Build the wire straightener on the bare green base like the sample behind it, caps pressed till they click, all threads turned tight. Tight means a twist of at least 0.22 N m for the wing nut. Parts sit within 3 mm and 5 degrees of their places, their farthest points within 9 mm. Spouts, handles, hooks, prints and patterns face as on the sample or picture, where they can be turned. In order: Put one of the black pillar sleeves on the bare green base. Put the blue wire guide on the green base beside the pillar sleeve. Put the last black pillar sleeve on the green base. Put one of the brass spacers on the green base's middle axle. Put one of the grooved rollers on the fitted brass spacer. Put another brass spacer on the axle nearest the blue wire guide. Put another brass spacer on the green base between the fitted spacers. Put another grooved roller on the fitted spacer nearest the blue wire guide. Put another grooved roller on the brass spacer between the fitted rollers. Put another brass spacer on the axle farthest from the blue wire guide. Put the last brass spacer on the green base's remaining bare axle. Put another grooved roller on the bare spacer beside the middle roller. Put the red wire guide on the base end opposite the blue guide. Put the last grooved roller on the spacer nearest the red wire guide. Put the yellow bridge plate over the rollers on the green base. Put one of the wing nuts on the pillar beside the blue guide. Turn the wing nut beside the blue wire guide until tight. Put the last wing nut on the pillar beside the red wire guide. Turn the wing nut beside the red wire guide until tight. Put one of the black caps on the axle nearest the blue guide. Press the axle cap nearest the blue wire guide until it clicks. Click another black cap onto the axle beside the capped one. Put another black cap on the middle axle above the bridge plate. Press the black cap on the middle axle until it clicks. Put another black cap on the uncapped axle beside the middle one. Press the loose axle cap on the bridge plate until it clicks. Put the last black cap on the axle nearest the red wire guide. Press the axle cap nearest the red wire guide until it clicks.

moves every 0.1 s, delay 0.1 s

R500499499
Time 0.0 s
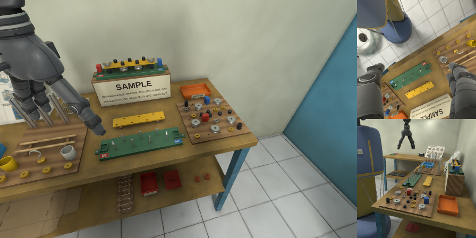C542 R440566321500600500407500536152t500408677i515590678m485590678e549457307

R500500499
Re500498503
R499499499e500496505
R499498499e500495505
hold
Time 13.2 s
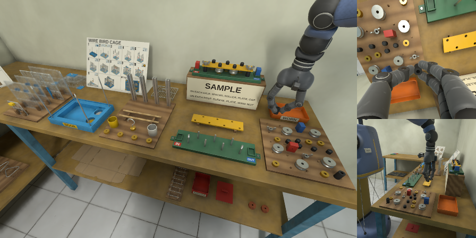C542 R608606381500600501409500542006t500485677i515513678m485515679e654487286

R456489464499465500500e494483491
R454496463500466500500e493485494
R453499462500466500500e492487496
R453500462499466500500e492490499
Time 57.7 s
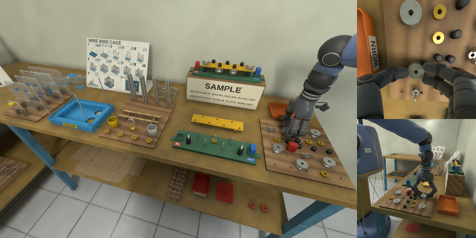C542 R629636377500600500472500404028t500473659i515523660m485524660e669509284

R497477499t500513494i500489495m500489495e497488496
R492464499e495482494
R485456497
R470457495
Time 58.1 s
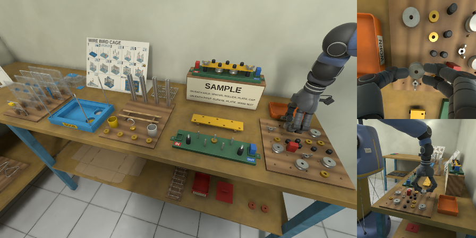C542 R625623377500600501472500404028t500473659i515523660m485523660e666501281

R457465492
R446478491e484487512
R442489491e482491517
R439496490e482495521
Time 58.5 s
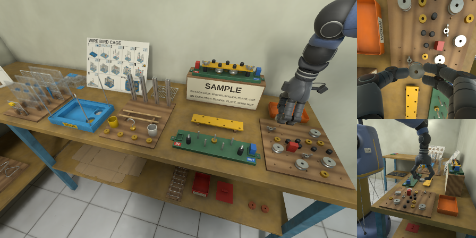C542 R605613373500600501472501404028t500473659i515523660m485523660e660494285

R439499489e482498522
R439499489e480498523
R439499490e477499525
R439498490e476499525
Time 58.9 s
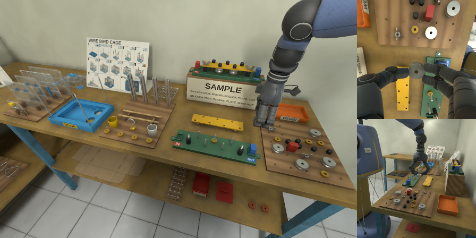C542 R579613369501600501472501404028t500473659i515523660m485523660e650492295

R440499489e473499526
R440500490e472501527
R442502490e471502527
R450508491e474506525
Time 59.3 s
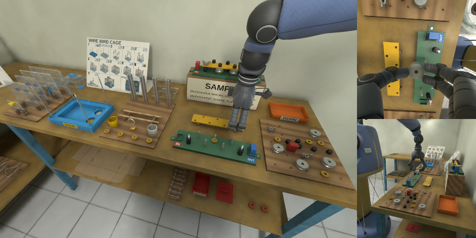C542 R552615365501600501472501404028t500473659i515523660m485523660e638491306

R460513493e479509522
R477516496
R491515498
R499510499
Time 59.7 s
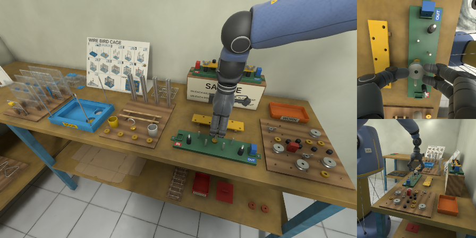C542 R544621363500600500472500404028t500473659i515523660m485523660e631494314

R500504499
hold
hold
hold
R499499500
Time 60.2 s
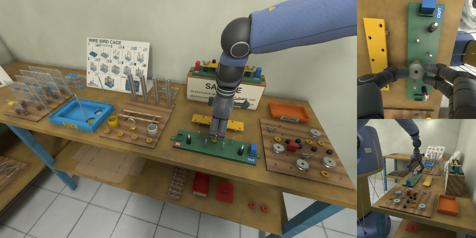C542 R544622363500600500472500404028t500473659i515523660m485523660e632495314

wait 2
R499499499
R500501499
R500503499
R500504500
